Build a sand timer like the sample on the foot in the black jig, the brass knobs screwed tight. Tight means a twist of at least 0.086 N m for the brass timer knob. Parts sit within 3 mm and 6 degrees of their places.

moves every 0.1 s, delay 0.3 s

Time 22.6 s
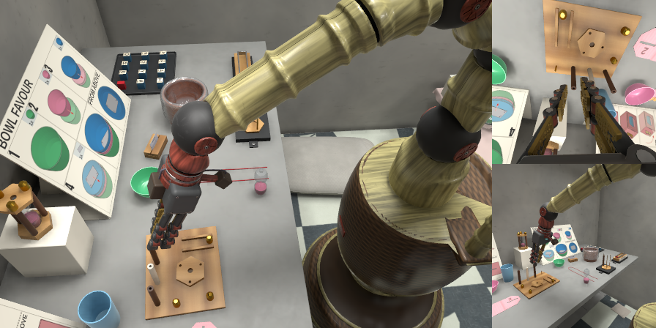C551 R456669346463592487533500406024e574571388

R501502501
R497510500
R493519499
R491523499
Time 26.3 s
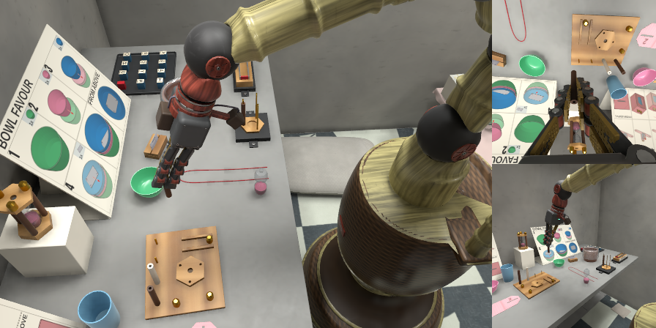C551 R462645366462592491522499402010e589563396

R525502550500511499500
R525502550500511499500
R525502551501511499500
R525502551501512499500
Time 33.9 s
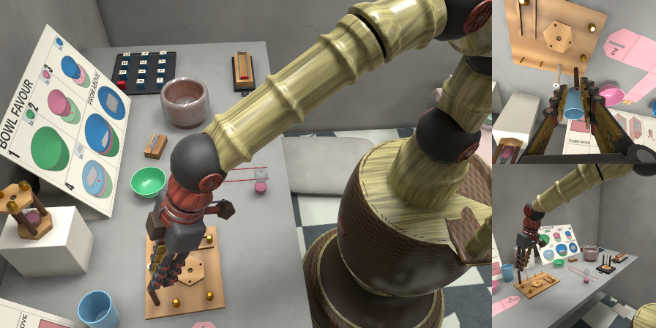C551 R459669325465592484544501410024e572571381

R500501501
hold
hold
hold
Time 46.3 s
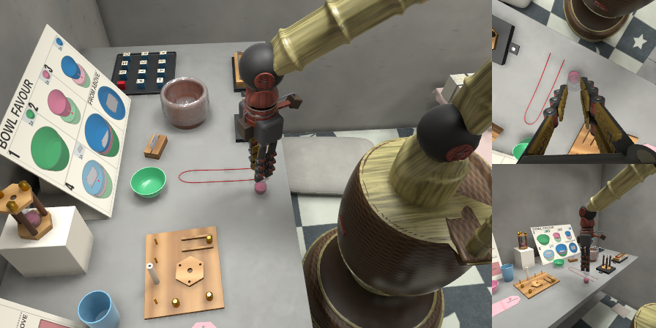C551 R507674392500600500554500416023e599559400

hold
hold
hold
hold
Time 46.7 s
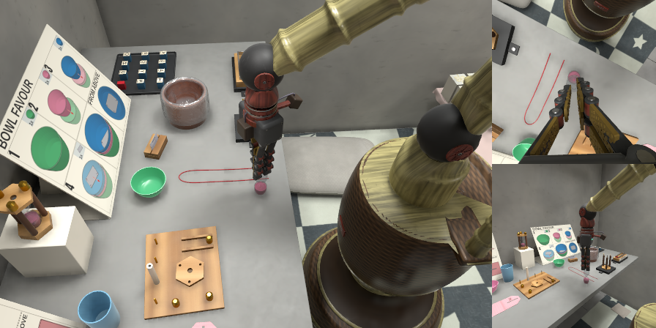C551 R507674392501600500554500416009e598559400

hold
hold
R501489500
R501477500
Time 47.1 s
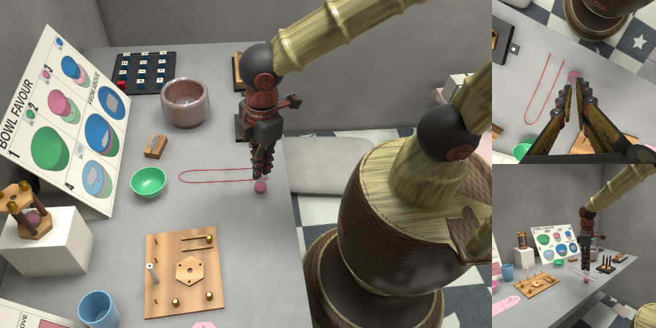C551 R507674392500600500554500416008e598559400

R500466501
R500460501
R500455501
R501454503
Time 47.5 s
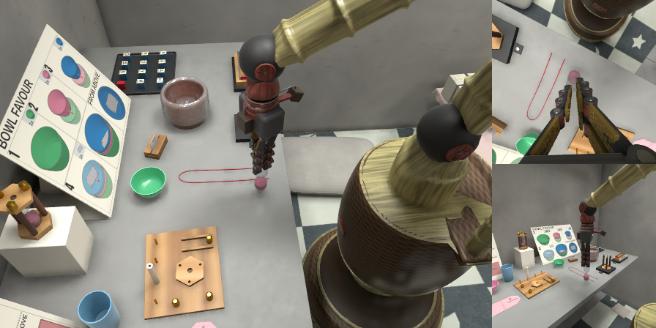C551 R507665392500600500554500416008e602558400

R499457513
R498465525
R496481538500501500500
R496495548
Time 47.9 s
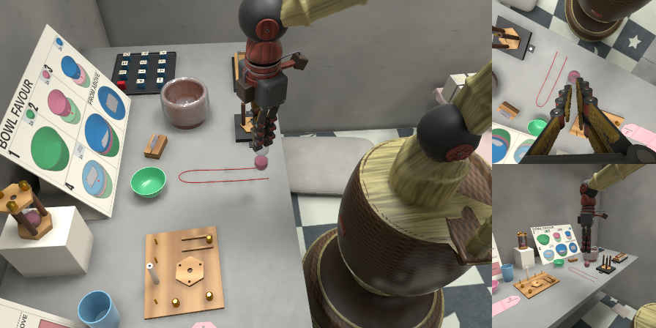C551 R507648393500600500554500416008e607556400

R496501552
R496501552
R496502551
R496503551501499500500
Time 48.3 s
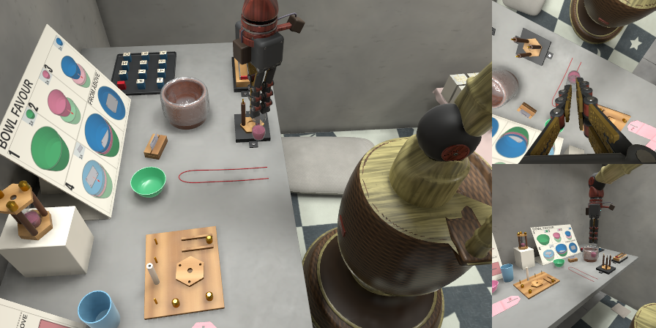C551 R505640413500600499553499415008e607554401

R496504550
R496505548501499501500
R497505538
R499504526
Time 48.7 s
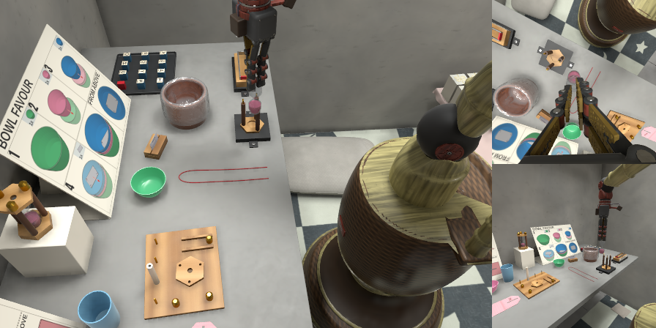C551 R503641434500600498554499416008e600555404

R500502513
R501501504501499500500
R501501500
hold
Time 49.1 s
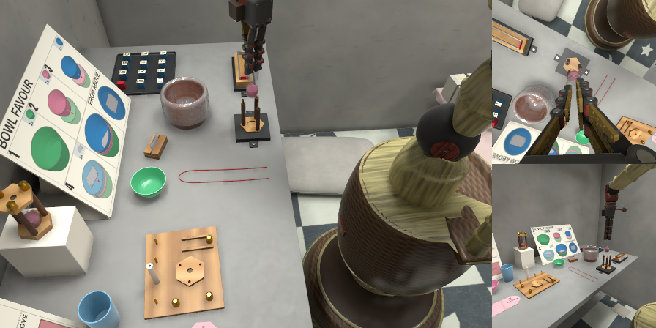C551 R502642446500600499554499416008e597555407

hold
hold
R501501499
hold
R502501499
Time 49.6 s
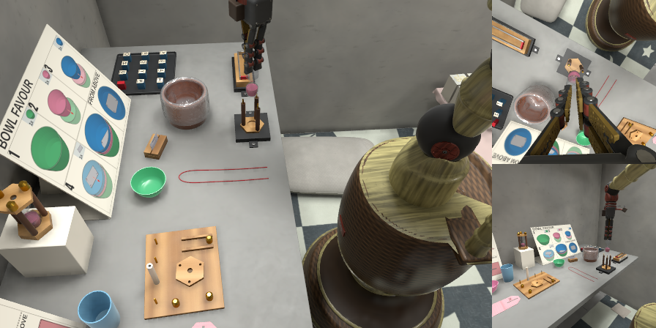C551 R502642446500600499555500416008e596555407

hold
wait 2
R501510501
R501519501501500500500
R501523501
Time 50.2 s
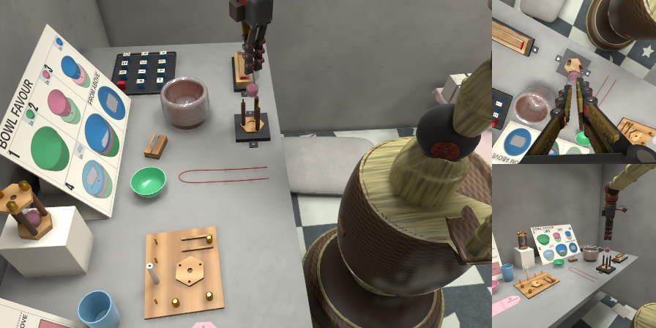C551 R502642446500600500555500416008e597555407

R501523500
R501527500
R501531500
R501533500
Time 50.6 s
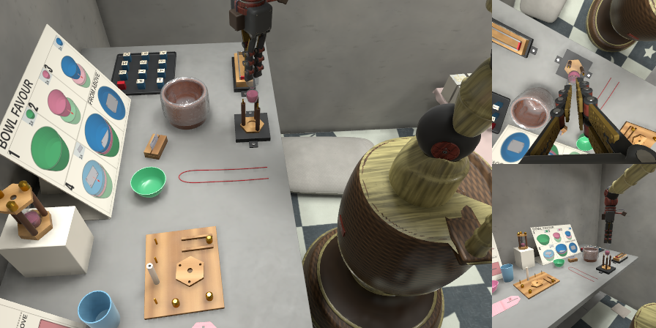C551 R502650447500600500555500416008e595556407

R501532500
R501524500
R501515500
R502511499
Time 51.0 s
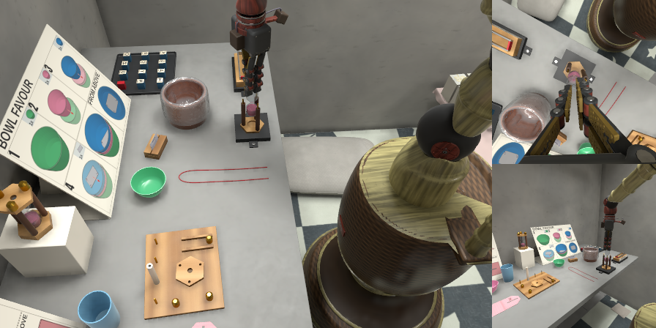C551 R502663447500600500555500416008e591558409

R502510499
R501506500
hold
hold
